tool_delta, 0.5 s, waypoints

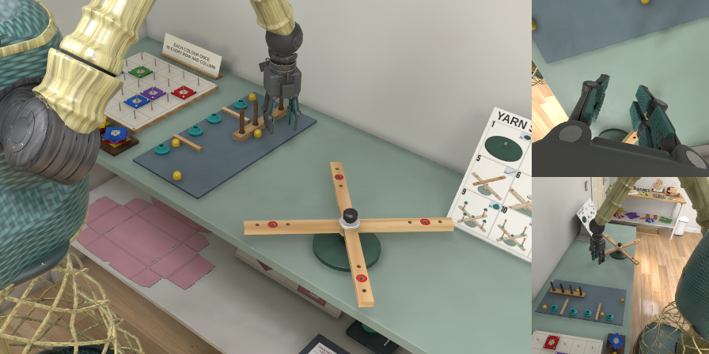R 58 935 1479, 0 100 -1, 95 1 31, 47. Base. Camera 1109, 1 60 80, 100 -2 0

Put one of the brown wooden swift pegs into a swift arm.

R697460533499501439500 B500500500
